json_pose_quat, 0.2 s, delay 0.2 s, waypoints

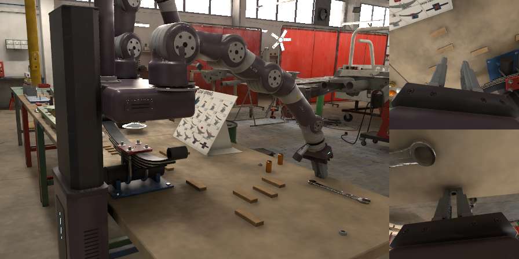R 686 -183 17, 43 5 -90, -11 99 0, 16. L 337 296 265, -1 0 -100, -55 -84 0, 32. Base. Camera -349 -968 425, 51 84 -20, 86 -52 2
{"right": {"position": [0.686, -0.183, 0.017], "rotation": [0.222, -0.056, 0.973, 0.013], "gripper": 0.016}, "left": {"position": [0.337, 0.296, 0.265], "rotation": [0.001, 0.959, -0.285, -0.005], "gripper": 0.032}, "base": [0.000, 0.000, 0.000]}

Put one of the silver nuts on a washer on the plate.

{"right": {"position": [0.683, -0.178, 0.050], "rotation": [0.225, -0.047, 0.973, 0.011], "gripper": 0.000}, "left": {"position": [0.338, 0.296, 0.264], "rotation": [0.001, 0.958, -0.286, -0.006]}, "base": [0.001, 0.000, 0.000]}
